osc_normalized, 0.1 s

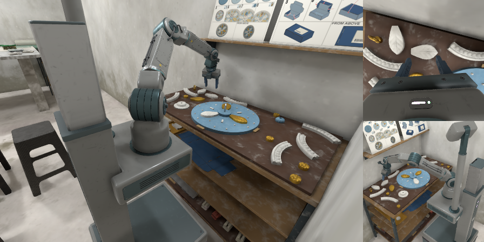R 687 262 101, 29 11 -95, 36 -93 0, 65. Base. Camera -199 -502 458, 55 68 -49, 78 -62 2

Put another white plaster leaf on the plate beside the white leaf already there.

[0.023, 0.136, -0.025, -0.002, -0.004, -0.027, -0.18, 0.000, 0.000, 0.000]
